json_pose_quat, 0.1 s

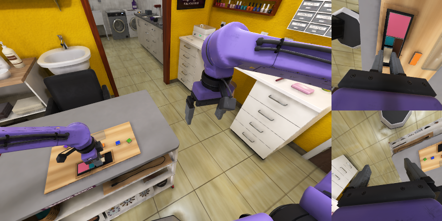R 378 -193 324, 0 0 -100, 0 100 0, 94. L 450 239 41, 0 0 -100, 97 25 0, 23. Base. Camera 130 -17 625, 70 -14 -70, -20 -98 0
{"right": {"position": [0.378, -0.193, 0.324], "rotation": [0.001, 0.000, 1.000, 0.000], "gripper": 0.094}, "left": {"position": [0.450, 0.239, 0.041], "rotation": [0.002, -0.613, -0.790, 0.001], "gripper": 0.023}, "base": [0.000, 0.000, 0.000]}

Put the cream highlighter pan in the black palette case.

{"left": {"position": [0.450, 0.240, 0.034], "gripper": 0.017}}
